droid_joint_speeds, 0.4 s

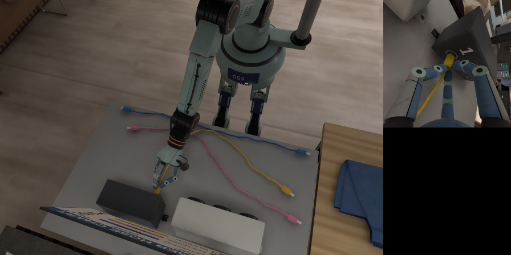R joints 13 45 97 -1 -23 62, 688 -172 911, 78 -20 -59, 8 -91 40, 11, tips 0 -9 144, 18 10 147, -8 7 149. Torso joints 287. Base. Camera 966 104 1864, -48 -21 -85, -30 95 -7

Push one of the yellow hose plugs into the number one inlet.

[-0.02, 0.07, -0.17, 0.05, 0.11, -0.04, 1.00, 0.000, -0.006, 0.023, 0.000, 0.000, 0.000, -0.028, 0.013, 0.009, 0.000, -0.001, 0.000, 0.000]
